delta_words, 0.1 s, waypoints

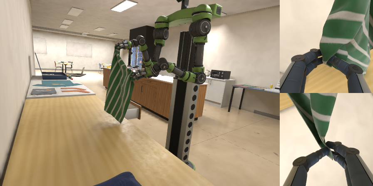R -187 -92 1259, -62 21 -76, 65 -41 -64, 0, tips 0 -1 140, 12 7 146, -12 5 145. L -35 121 1105, -87 28 -41, -17 62 77, 0, tips 0 7 142, 12 -8 144, -12 -9 145. Base. Camera 1309, 2 21 98, 100 -7 0

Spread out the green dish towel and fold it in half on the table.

R down 7 away 8 tipnear 6 cw 6 tipright 5t500516490i500482490m500485491 L right 7 up 15 near 20 tipnear 8 cw 2 tipright 1t500481489i500515493m500517492 B500500501
